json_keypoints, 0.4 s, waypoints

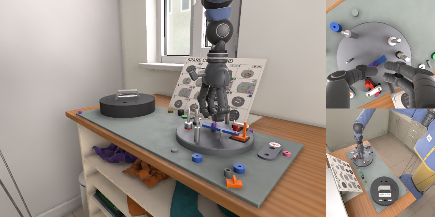R 781 -221 69, 1 3 -100, 27 96 3, 13, tips 0 -18 158, 15 17 160, -15 17 159. Base. Camera 362 -701 278, 43 86 -27, 89 -45 -1
{"arm": {"points": [780.5, -224.7, 189.1, 776.8, -237.1, 68.7, 785.6, -205.7, 69.6], "thumb": [0.0, -18.2, 157.8], "index": [15.2, 17.3, 159.7], "middle": [-15.2, 16.6, 159.5]}, "base": [0.0, 0.0, 0.000]}

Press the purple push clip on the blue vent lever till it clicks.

{"arm": {"points": [779.7, -223.5, 179.0, 773.9, -235.6, 58.6, 787.8, -205.3, 59.5], "thumb": [0.0, -18.2, 157.7], "index": [15.2, 17.7, 160.2], "middle": [-15.2, 17.2, 159.7]}}
